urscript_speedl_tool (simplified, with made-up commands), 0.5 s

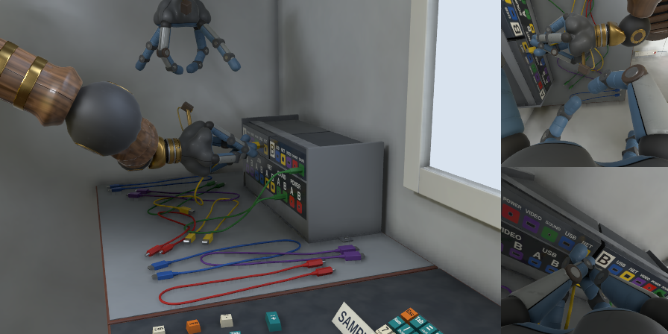R -5 248 1264, 94 3 35, 33 25 -91, 0, tips 0 12 173, -12 22 170, -18 -12 165, 12 -19 164. L -157 70 1272, 0 100 0, -54 0 -84, 23, tips 0 21 163, 146 0 157, 0 -21 162, -146 0 158. Base. Camera 1209, -1 23 97, 100 3 0

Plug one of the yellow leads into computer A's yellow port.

right: speedl(in_tool([-0.012, 0.001, 0.006, 0.01, 0.21, -0.16]), a=5)
right: rq_move(255)
right: set_thumb([0.000, 0.000, 0.000])
right: set_index([0.000, 0.000, 0.000])
right: set_middle([0.000, 0.000, 0.000])
right: set_ring([-0.002, 0.000, 0.002])
left: speedl(in_tool([0.000, -0.001, 0.001, 0.00, 0.00, 0.00]), a=5)
left: rq_move(225)
left: set_thumb([0.000, 0.000, 0.000])
left: set_index([0.000, 0.000, 0.000])
left: set_middle([0.000, 0.000, 0.000])
left: set_ring([0.000, 0.000, 0.000])
set_base([0.000, 0.000, 0.000])
